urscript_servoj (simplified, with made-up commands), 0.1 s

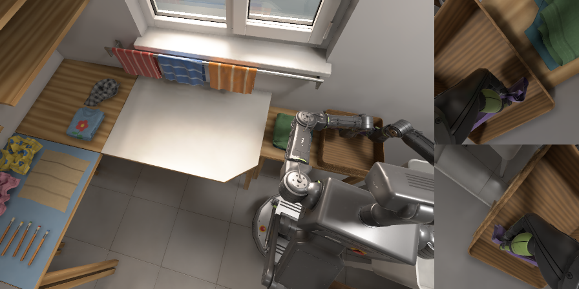R joints 79 31 -94 81 69 -66 -134, 615 -148 777, 80 14 -58, -57 -9 -82, 0, tips 14 40 126, 20 54 127, 3 51 127, -13 47 122, -28 49 109. L joints 78 10 -94 75 63 -78 -101, 577 25 776, 80 13 -58, 58 10 81, 0, tips 10 -42 124, 19 -53 126, 2 -52 127, -13 -48 121, -27 -49 109. Torso joints 332. Base. Camera -198 360 1887, 33 22 -92, 41 -91 -7
right: servoj([1.3755, 0.5328, -1.6341, 1.4107, 1.2083, -1.1517, -2.3434])
right: rq_move(255)
right: set_thumb([0.014, 0.040, 0.126])
right: set_index([0.020, 0.054, 0.127])
right: set_middle([0.003, 0.051, 0.127])
right: set_ring([-0.013, 0.047, 0.122])
right: set_little([-0.028, 0.049, 0.109])
left: servoj([1.3633, 0.1694, -1.6374, 1.3148, 1.0956, -1.3548, -1.7547])
left: rq_move(255)
left: set_thumb([0.010, -0.042, 0.124])
left: set_index([0.019, -0.053, 0.126])
left: set_middle([0.002, -0.052, 0.127])
left: set_ring([-0.013, -0.048, 0.121])
left: set_little([-0.027, -0.049, 0.109])
set_torso([0.332])
set_base([0.000, 0.000, 0.0000])

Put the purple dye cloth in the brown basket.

right: servoj([1.3705, 0.5371, -1.6351, 1.4172, 1.2131, -1.1566, -2.3430])
right: set_thumb([0.018, 0.073, 0.112])
right: set_index([0.019, 0.033, 0.118])
right: set_middle([0.005, 0.041, 0.122])
right: set_ring([-0.013, 0.048, 0.122])
right: set_little([-0.028, 0.050, 0.109])
left: servoj([1.3561, 0.1695, -1.6372, 1.3164, 1.1006, -1.3571, -1.7547])
left: set_thumb([0.018, -0.070, 0.112])
left: set_index([0.019, -0.037, 0.119])
left: set_middle([0.004, -0.041, 0.121])
left: set_ring([-0.013, -0.047, 0.121])
left: set_little([-0.027, -0.050, 0.109])
set_base([0.000, 0.000, 0.0001])
